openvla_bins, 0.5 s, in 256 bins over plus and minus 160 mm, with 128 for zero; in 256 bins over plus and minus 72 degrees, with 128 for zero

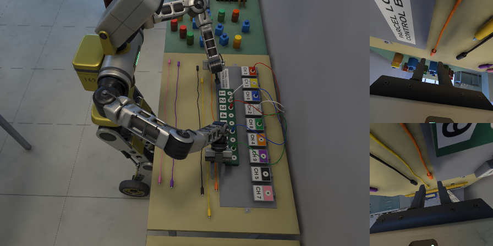R 139 229 1216, -2 98 20, 100 3 -3, 30. L 150 -326 1559, 1 -26 96, -100 0 1, 30. Base. Camera 1205, 0 -53 -85

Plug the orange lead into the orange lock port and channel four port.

127 129 129 127 126 128 70 128 129 129 130 127 129 70 128 128 128
